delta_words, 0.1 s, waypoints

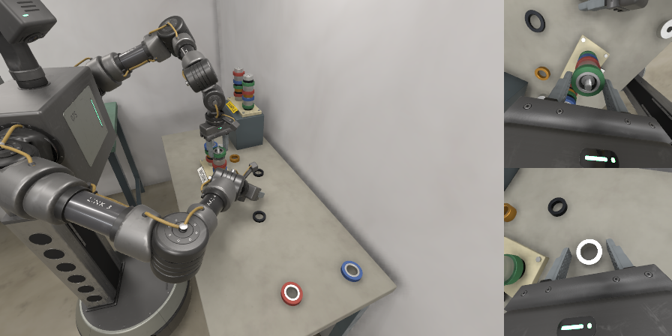R 15 634 660, 38 71 60, 84 1 -54, 65. L -121 506 745, 0 100 0, -74 0 -67, 57. Base. Camera 667, 1 62 78, 100 -1 0

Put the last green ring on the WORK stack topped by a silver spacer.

R left 1 down 13 tipaway 0 L down 15 ccw 1 close 10 B500500500
